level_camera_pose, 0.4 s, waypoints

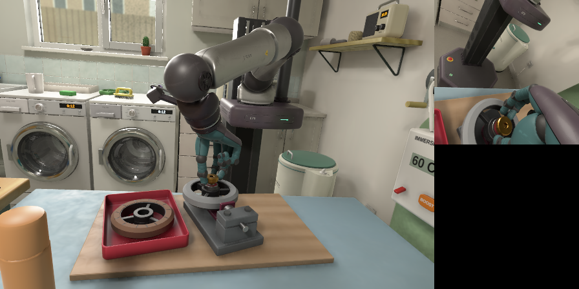R 4 230 551, 0 100 -1, 55 1 84, 33, tips 15 23 125, 24 71 125, 6 71 125, -10 40 66, -22 39 60. Camera 330, 2 28 96, 100 -7 0
R501558388500600499555501584033t500500500i500500500m500500500r500500500l500500500

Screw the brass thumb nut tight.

R501558388500600500456500590033
